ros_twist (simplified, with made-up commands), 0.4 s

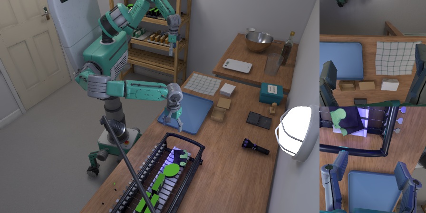R 569 -431 1066, -1 1 -100, -95 31 1, 78. L 433 191 1175, 0 0 -100, 0 100 0, 116. Base. Camera 734 -1293 1925, -20 74 -64, 97 25 -1

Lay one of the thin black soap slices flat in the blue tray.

right_twist: {linear: {x: 0.121, y: -0.176, z: -0.095}, angular: {x: 0.00, y: 0.01, z: 0.71}}
right_gripper: {position: 0.073}
left_twist: {linear: {x: 0.000, y: 0.000, z: 0.000}, angular: {x: 0.00, y: 0.00, z: 0.00}}
left_gripper: {position: 0.116}
cmd_vel: {linear: {x: 0.000, y: 0.000}, angular: {z: 0.000}}
